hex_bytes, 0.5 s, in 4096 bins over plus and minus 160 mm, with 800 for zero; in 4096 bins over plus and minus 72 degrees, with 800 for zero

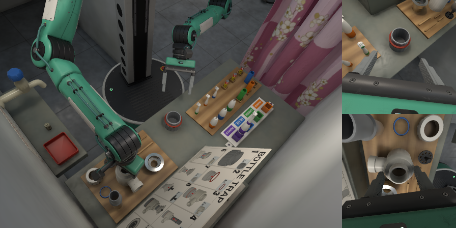R -56 802 249, -1 100 0, -83 -1 56, 64. L 114 790 568, -5 69 -73, -100 -1 6, 92. Base. Camera 1696, 10 86 50, 99 -11 0

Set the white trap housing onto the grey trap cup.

7FD7FC806800800800AFE80080080080080080029E800800800
